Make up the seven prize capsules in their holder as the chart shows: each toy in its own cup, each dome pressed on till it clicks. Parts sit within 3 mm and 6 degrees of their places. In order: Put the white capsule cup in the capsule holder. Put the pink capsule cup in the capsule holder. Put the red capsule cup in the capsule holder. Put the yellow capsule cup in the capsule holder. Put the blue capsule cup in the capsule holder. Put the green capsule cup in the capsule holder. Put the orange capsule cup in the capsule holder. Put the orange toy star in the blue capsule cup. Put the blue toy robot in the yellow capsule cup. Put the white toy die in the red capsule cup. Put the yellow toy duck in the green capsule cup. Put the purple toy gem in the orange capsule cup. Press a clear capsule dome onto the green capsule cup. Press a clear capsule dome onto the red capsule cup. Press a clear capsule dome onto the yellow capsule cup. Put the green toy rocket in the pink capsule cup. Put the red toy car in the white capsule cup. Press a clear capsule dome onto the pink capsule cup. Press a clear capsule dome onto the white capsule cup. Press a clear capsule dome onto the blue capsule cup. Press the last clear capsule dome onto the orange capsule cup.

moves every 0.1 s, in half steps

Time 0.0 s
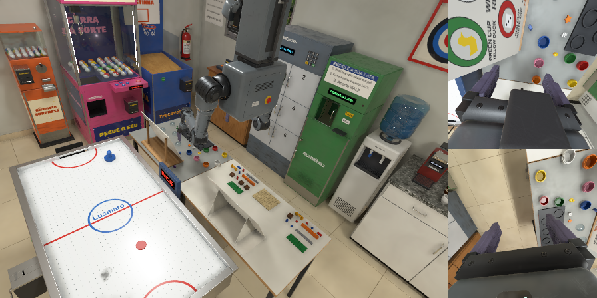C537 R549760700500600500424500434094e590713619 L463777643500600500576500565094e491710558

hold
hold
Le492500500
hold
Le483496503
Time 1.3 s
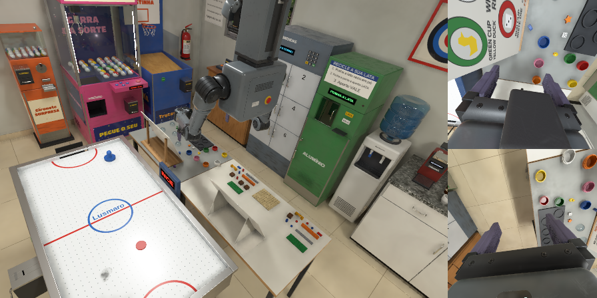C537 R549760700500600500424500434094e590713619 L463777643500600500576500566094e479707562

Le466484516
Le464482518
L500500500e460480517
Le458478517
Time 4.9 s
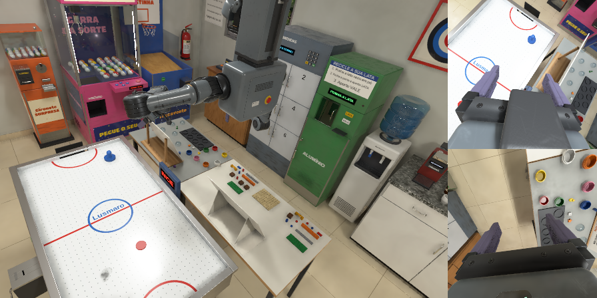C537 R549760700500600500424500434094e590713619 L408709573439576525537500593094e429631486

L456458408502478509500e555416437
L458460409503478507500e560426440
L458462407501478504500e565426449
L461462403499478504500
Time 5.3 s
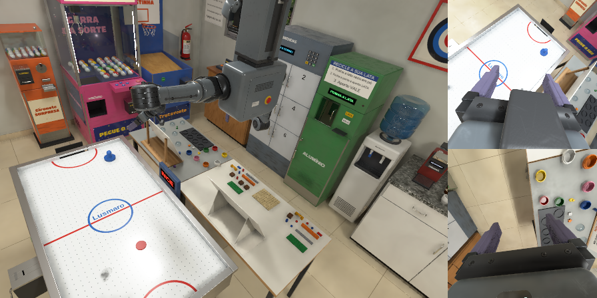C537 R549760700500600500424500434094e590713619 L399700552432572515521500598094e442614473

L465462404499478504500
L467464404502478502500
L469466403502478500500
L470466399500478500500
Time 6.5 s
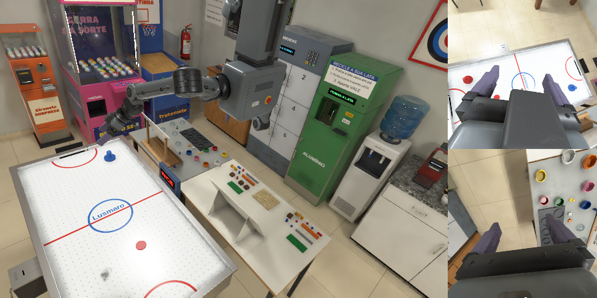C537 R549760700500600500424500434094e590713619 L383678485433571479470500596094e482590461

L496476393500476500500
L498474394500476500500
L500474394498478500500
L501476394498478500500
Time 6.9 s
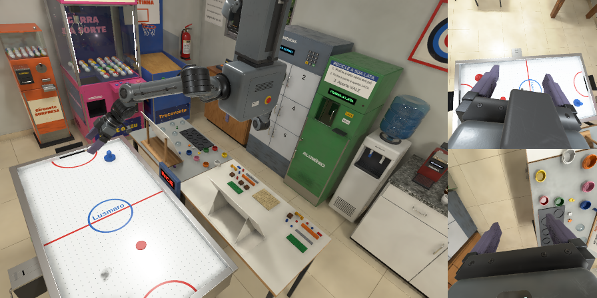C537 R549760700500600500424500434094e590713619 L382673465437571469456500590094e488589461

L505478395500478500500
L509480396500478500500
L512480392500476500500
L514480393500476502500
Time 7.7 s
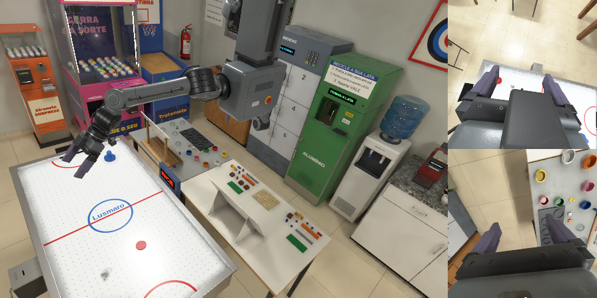C537 R549760700500600500424500434094e590713619 L389664416452571449427500569094e492589460

L510494459
L505498485
hold
L500500500500498500500
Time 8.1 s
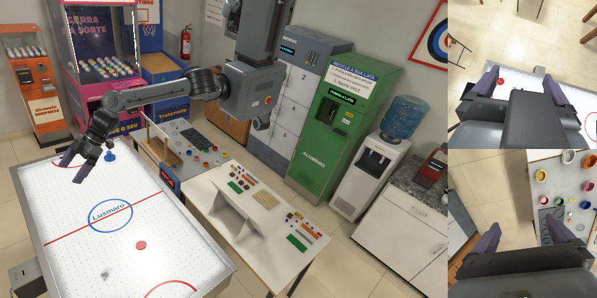C537 R549760700500600500424500434094e590713619 L390663411453571447425500566094e492589460

hold
hold
hold
R500498502
R497496507504500501500
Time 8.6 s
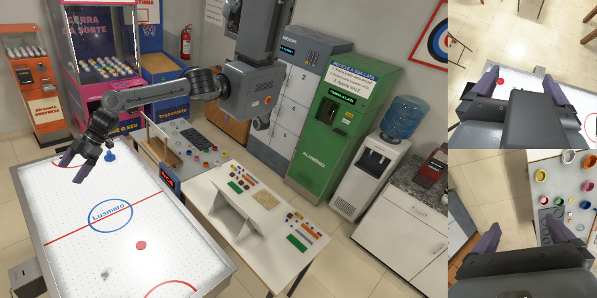C537 R549760700500600500424500434094e590713619 L390663411454571447424500566094e491589460

R491490515508498500500
R486484522513496498500
R478478530516494499500
R473472536518494499500
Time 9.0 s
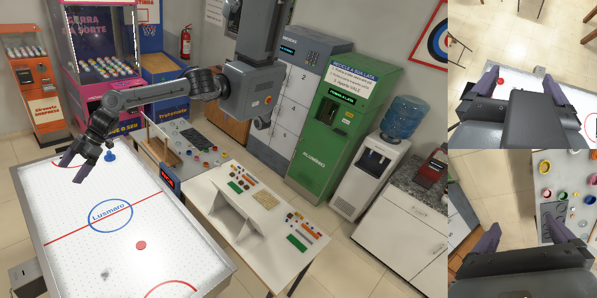C537 R545757704501600509426507433094e592713623 L390663411454571447424500566094e491589460

R466468538522492500500
R462464540526490501500
R457462537528488503500
R451458534530486504500
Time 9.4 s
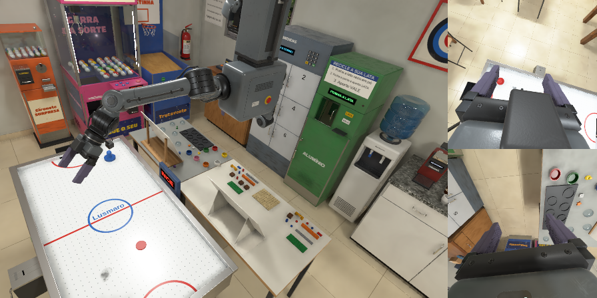C537 R537749713499596528431519430094e598711631 L390663411454571447424500566094e491589460

R448460529532484504500
R447464521532480504500
R446468508531478506500
R448474496529476507500
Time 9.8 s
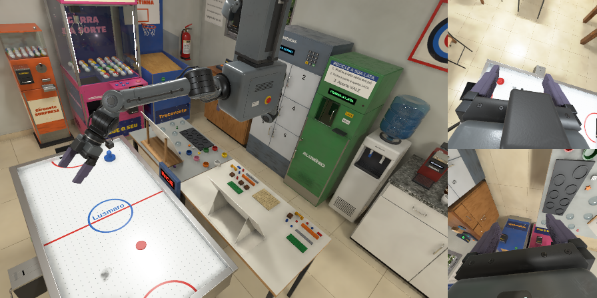C537 R525741717490586549441535428094e607707644 L390663411454571447424500566094e491589460

R456486486525474507500
R464498473521472506500e550458558
R476512463518472503500
R494526454513472505500e555446555
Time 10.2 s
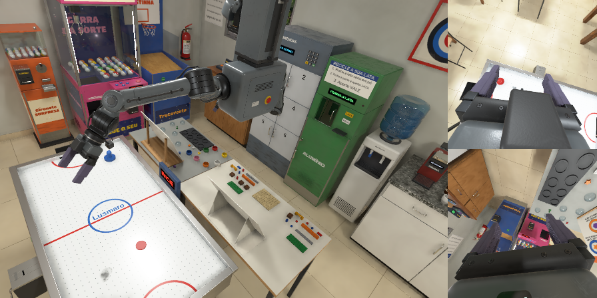C537 R517740712476576560454546424094e618697657 L390663411454571447424500566094e491589460

R515542444507472503500e558440550
R538552440502472500500e559432546
R560560438496474497500e559426542
R585564437491478494500e558420537
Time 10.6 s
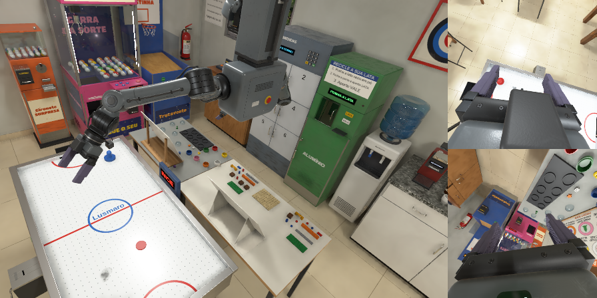C537 R525751699464575556470548417094e631682668 L390663411454571447424500566094e491589460

R609564437485484493500e557416531
R630562437481488492500e556410527
R650556439478494490500e553406520
R664544439476500487500e549406511
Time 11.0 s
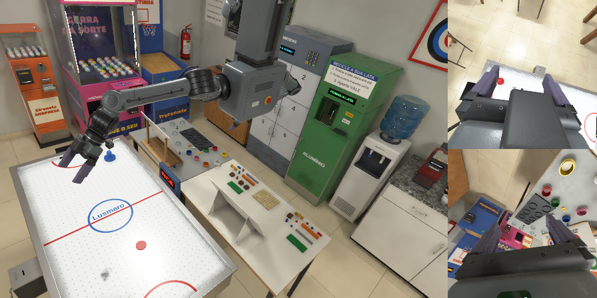C537 R553764685465583542481538410094e643663674 L390663411454571447425500566094e491589460

R672530439474504485500e546404505
R675518437472510485500e541404500
R677504437474516485500e538404493
R671490434476520487500
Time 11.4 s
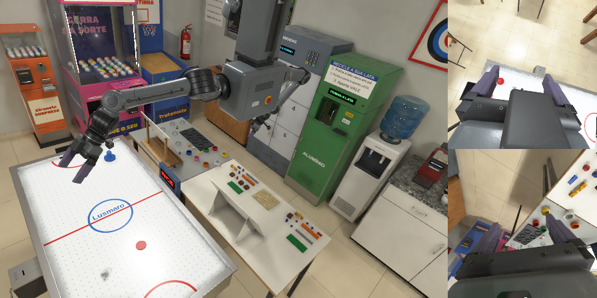C537 R592768672477593527477522405094e653642673 L390663411454571447425500566094e491589460

R661480433476522487500
R649470432476526487500e527418477
R635464434480528488500e524426470
R618460433483528491500e517432473
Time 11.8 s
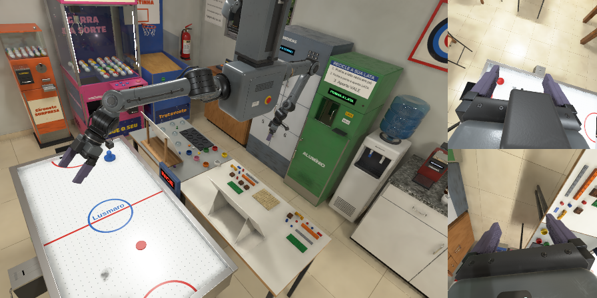C537 R625762657489598514460509409094e659624668 L390663411454571447425500566094e491589460

R604458432483528491500e513436472
R589458439485526493500e512442470
R572458444489524494500e509446471
R561462448491524494500e504458478
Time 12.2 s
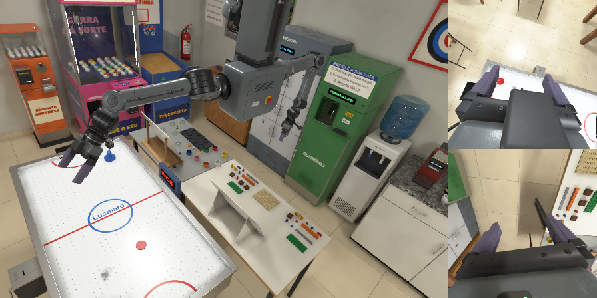C537 R643753645496600506444503417094e661611662 L390663411454571447425500566094e491589460

R547468458493520497500e504464478
R535474466494516497500e504472480
R525480474496512497500e503478484
R515488483496508499500
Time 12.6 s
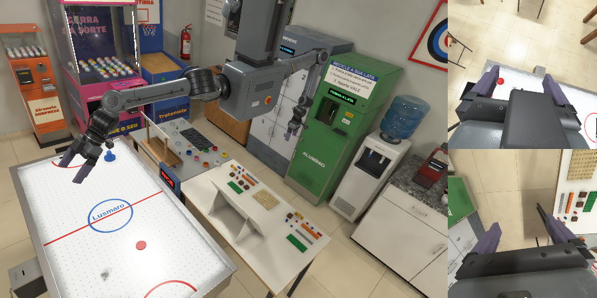C537 R653746636500600501432501426094e662604658 L390663411454571447425500566094e491589460

R508494489498504500500
hold
hold
hold
B500500501
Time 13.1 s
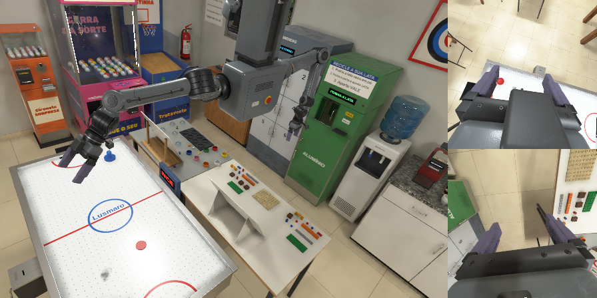C537 R654745634500600500431500428094e662604657 L390663411454571447425500566094e491589460

B500500505
B499499512
B498498520
B498498527
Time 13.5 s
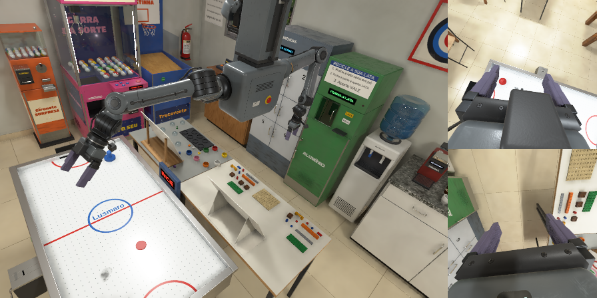C537 R652745638500600500434500425094e659604661 L396663405456571445422500563094e496589458

B498498533
B497497539
B497496546
B497496552
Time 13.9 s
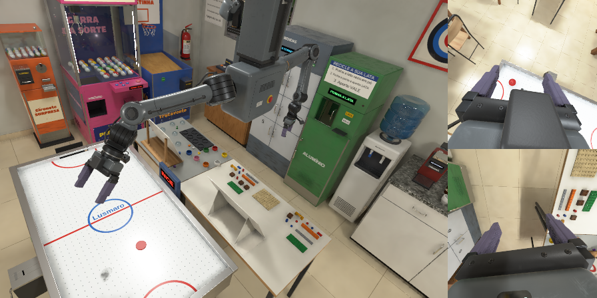C537 R645745649500600500443500418094e649604673 L418663388462571440415500553094e511589452

B496495558
B496495562
B495495567
B495495570
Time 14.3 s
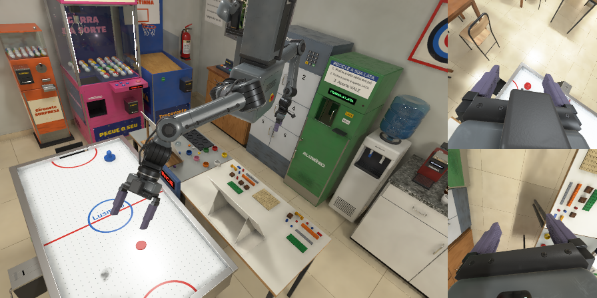C537 R631745666500600500459500409094e630604690 L457663366474571434407500536094e536589447

B495494574
B495493578
B495493580
B495494581
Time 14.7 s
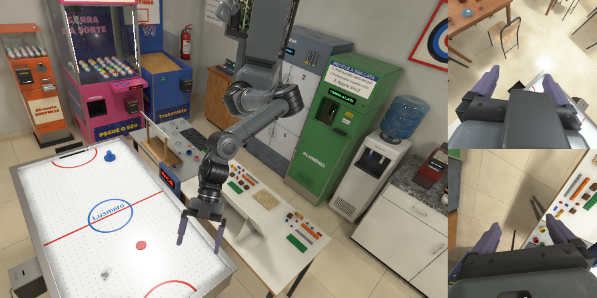C537 R610745682500600500482500402094e603604705 L511663350490571430401500514094e569589447

B495494582
B495493582
B494493582
B494493582
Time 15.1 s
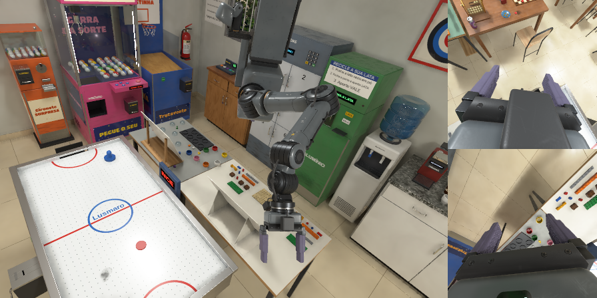C537 R586745692500600500504500400094e571604714 L563663347506571430400500491094e603589455

B495494581
B495494578
B495494576
B495494573
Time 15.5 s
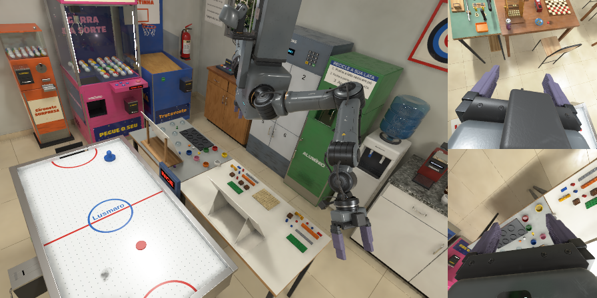C537 R556745697500600500531500405094e539604715 L627663359525571434406500465094e632589471

B496494569
B496495564
B496496559
B496496554
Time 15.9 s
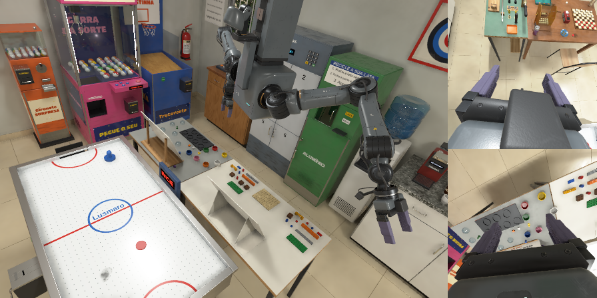C537 R532745695500600500549500413094e512604709 L671663378537571440415500447094e653589490

B497496549
B497496543
B497497536
B498498529
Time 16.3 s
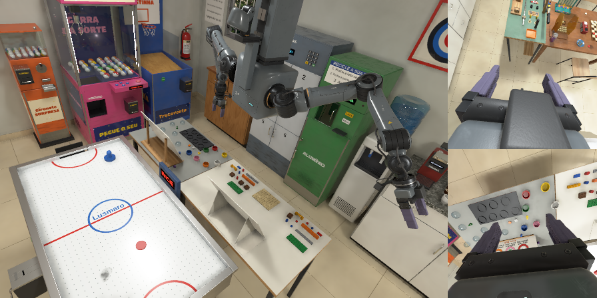C537 R517745692500600500561500421094e496604703 L697663396545571446423500436094e664589504

B499499523
B499499516
B499499508
hold
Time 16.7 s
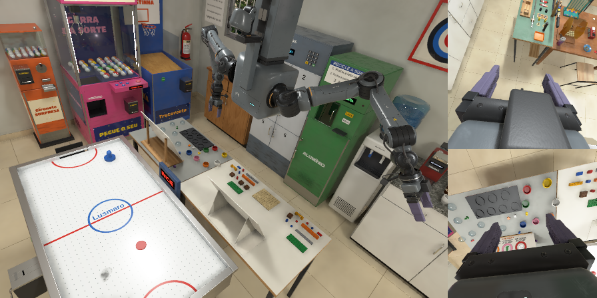C537 R512745690500600500565500424094e490604700 L706663403548571448427500432094e668589510

hold
R500500500
hold
hold
R500502500 L500502500
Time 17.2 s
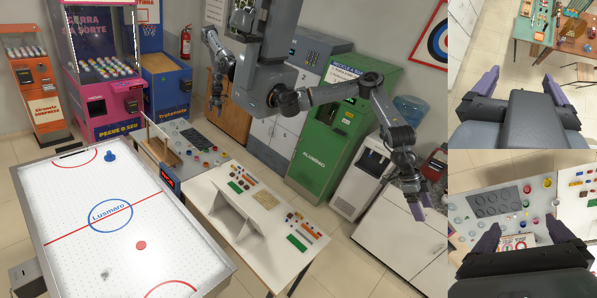C537 R512745690500600500565500424094e490604700 L706663404548571448427500432094e668589510

R500508500e500508500 L500508500e500508500
R500518500e500518500 L500518500e500518500
R500528500e500528500 L500528500e500530500
R500536500e500536500 L500536500e500538500
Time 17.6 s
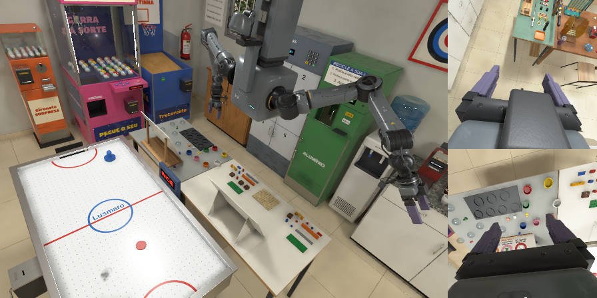C537 R512751690500600500565500424094e489608700 L706668404548571448427500432094e668593510

R500544500e498544500 L500544500e500542500
R500552500e496554501 L500552500e502546498
R500548500e498548502 L500548500e502544498
R500540500e500540500 L500540500e500540500
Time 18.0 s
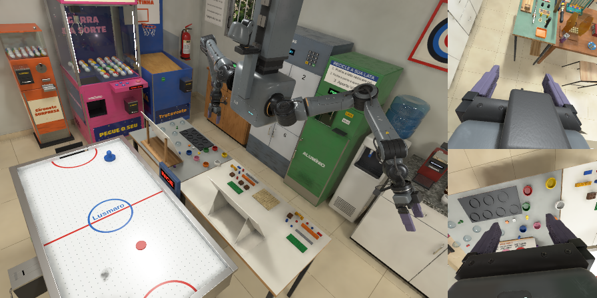C537 R512761690500600500565500424094e489619700 L706679404548571448427500432094e669603510

R500538500e500538500 L500538500e500540500
R500540500e500540500 L500540500e500540500
R500538500e500538500 L500538500e500538500
R500538500e500536500 L500536500e500538500
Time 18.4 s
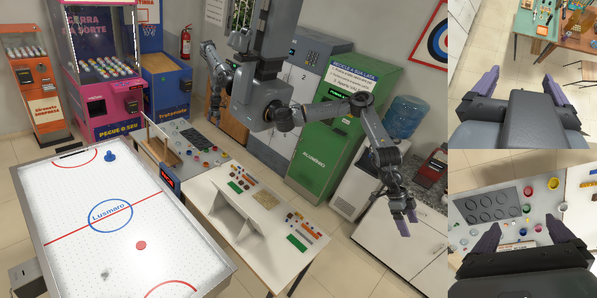C537 R512770690500600500565500424094e489627700 L706688404548571448427500432094e669612510

R500540500e500540500 L500538500e500538500
R500538500e500538500 L500540500e500538500
R500536500e500536500 L500538500e500538500
R500536502e500536500 L500536500e500538500
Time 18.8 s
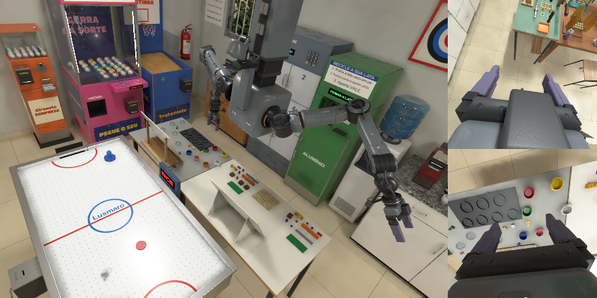C537 R512778690500600500565500424094e489636700 L706696404548571448427500432094e669620510

R500540500e500540500 L500538500e500538500
R500538500e500538500 L500538500e500538500
R500538500e500538500 L500538500e500538500
R500538500e500538500 L500538500e500538500
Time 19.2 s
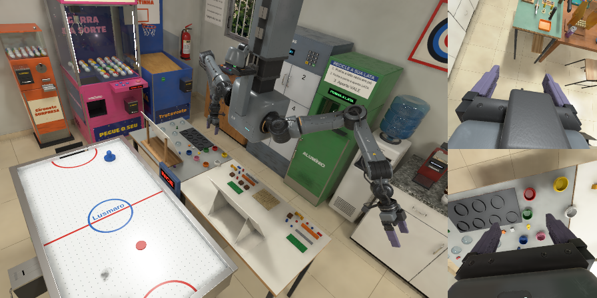C537 R512787690500600500565500424094e489644700 L706705404548571448427500432094e669629510

R500538500e500538500 L500538500e500538500
R500534500e502534500 L500536500e500536500
R500534500e500534500 L500534500e500536500
R500538500e500538500 L500536500e500536500
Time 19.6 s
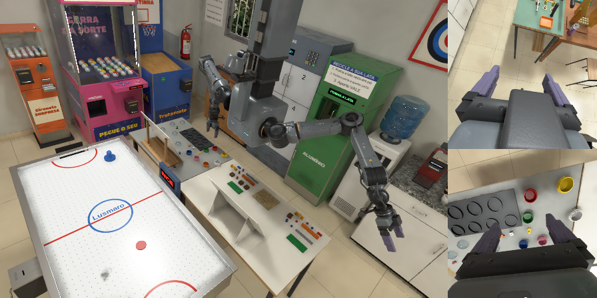C537 R512795690500600500565500424094e489652700 L706713404548571448427500432094e669637510

R500538500e500538500 L500538500e500538500
R500534500e502534498 L500534500e498536500
R500526500e507524497 L500528500e498534502
R500518500e506516499 L500518500e498524502
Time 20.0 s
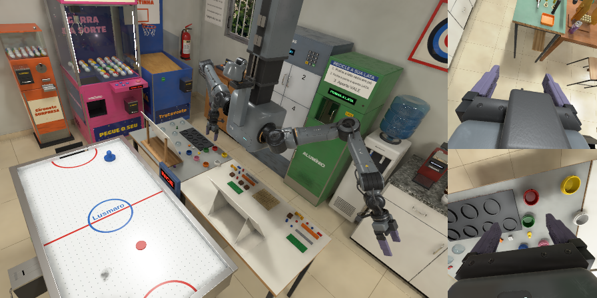C537 R512802690500600500565500424094e489659700 L706720403548571448427500432094e668645510

hold
hold
hold
hold
hold
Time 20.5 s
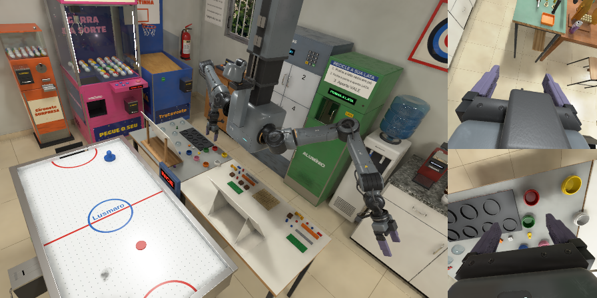C537 R512802690500600500565500424094e490660700 L706720404548571448427500432094e668646510

R512508470500500500472
R522516437e464546495
R528520418e449566490
R530520414e462572495
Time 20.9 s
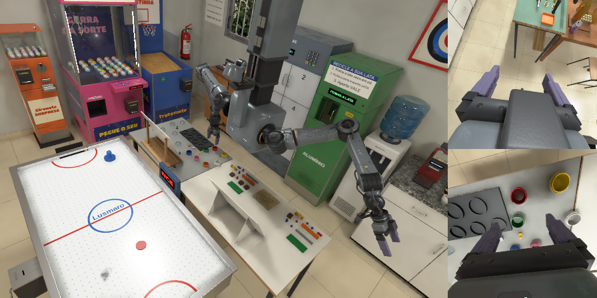C537 R516805679500600500565500424094e484669699 L706720404548571448427500432094e668646510

R531520412e469582494
R531520412
R531520412
R529520412
